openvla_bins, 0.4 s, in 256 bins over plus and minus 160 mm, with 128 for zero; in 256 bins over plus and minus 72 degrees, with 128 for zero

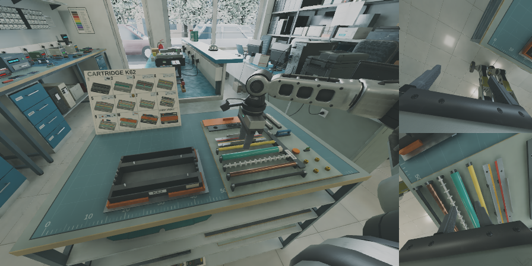R 163 30 511, 0 80 60, -4 -60 80, 42. L -478 158 135, 0 80 60, 91 -25 34, 110. Base. Head -25 37. Camera 428, 0 -80 -60

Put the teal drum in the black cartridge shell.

129 131 130 128 118 120 90 128 128 128 128 128 128 255 128 128 128 128 128
